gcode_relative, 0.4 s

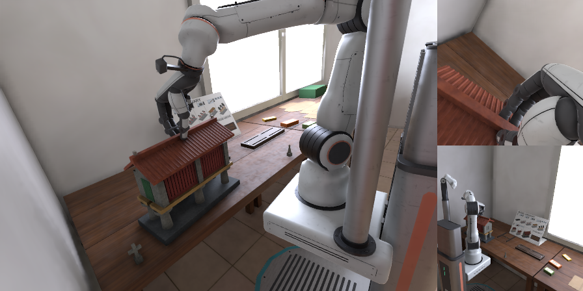R 404 269 1063, 3 -4 -100, 100 -1 3, 12, tips 22 51 176, 34 84 177, 9 84 177, -14 61 80, -31 59 72. Base. Camera -101 636 1255, 64 -67 -38, -75 -64 -13

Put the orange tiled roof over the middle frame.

G91 G1 X-0.6 Y1.4 Z-4.9 A1.2 B0.3 C0.0 S0.4
